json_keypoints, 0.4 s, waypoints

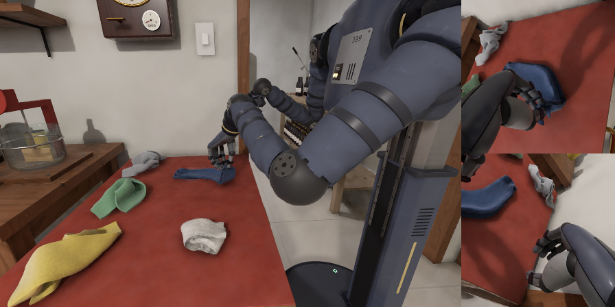R 381 -322 918, 0 -18 -98, 100 0 0, 32, tips 15 24 124, 21 71 125, 4 70 126, -12 71 121, -28 73 110. L 420 -119 869, -11 11 -99, -70 69 15, 0, tips 15 -42 123, 21 -58 125, 4 -56 124, -12 -53 122, -27 -55 109. Base. Camera 417 548 1161, -1 -94 -35, -100 2 -3
{"right": {"points": [381.0, -300.2, 1036.1, 355.4, -321.6, 917.9, 407.4, -321.5, 918.1], "thumb": [14.9, 23.5, 124.4], "index": [21.3, 70.5, 125.5], "middle": [4.2, 70.4, 125.5], "ring": [-12.2, 70.8, 121.3], "little": [-27.5, 72.8, 109.5]}, "left": {"points": [433.8, -131.7, 987.2, 413.4, -111.9, 870.2, 427.5, -125.7, 867.1], "thumb": [14.9, -42.2, 122.8], "index": [20.5, -57.6, 125.0], "middle": [4.0, -56.3, 124.3], "ring": [-12.3, -52.5, 122.0], "little": [-27.3, -54.5, 109.2]}, "base": [0.0, 0.0, 0.000]}

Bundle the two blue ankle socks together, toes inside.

{"right": {"points": [381.4, -300.4, 1035.9, 356.0, -321.8, 917.8, 407.5, -321.7, 917.9], "thumb": [15.5, 23.3, 124.5], "middle": [4.2, 70.5, 125.5], "little": [-27.5, 72.9, 109.5]}, "left": {"points": [468.7, -161.2, 993.6, 437.5, -134.9, 880.3, 452.8, -147.5, 875.0], "thumb": [16.1, -51.3, 119.5], "index": [20.7, -51.5, 122.7], "middle": [4.2, -55.0, 123.9], "little": [-27.2, -54.5, 109.2]}}
